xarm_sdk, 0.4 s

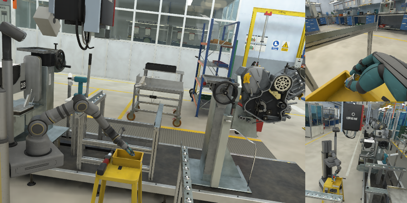R 600 -200 753, 69 -25 -68, -34 -94 0, 15, tips 13 22 104, 18 47 104, 3 52 106. Camera -367 -1434 1510, 64 73 -24, 76 -64 12
arm.set_servo_cartesian([599.6, -199.9, 753.0, -179.9, -47.3, -20.1])
arm.set_gripper_position(160)
arm.move_thumb(13.3, 21.9, 104.4)
arm.move_index(18.2, 47.1, 104.3)
arm.move_middle(3.0, 52.4, 105.7)

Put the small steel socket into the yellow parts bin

arm.set_servo_cartesian([642.6, -162.9, 747.0, -180.0, -46.1, -22.5])
arm.set_gripper_position(7)
arm.move_thumb(13.8, 31.2, 102.2)
arm.move_index(17.7, 43.3, 102.9)
arm.move_middle(3.5, 46.1, 103.4)
